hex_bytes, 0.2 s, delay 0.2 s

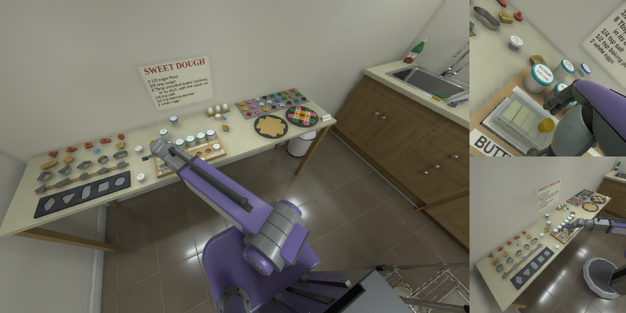R -385 732 538, 2 100 0, -42 1 91, 62, tips 15 7 122, 24 84 123, 6 84 123, -8 29 68, -17 31 59. Base. Camera 811, 0 80 60, 100 0 0

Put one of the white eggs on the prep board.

8007FB7558008008003418008008008008008008008008007F980A8257F9806823800800800
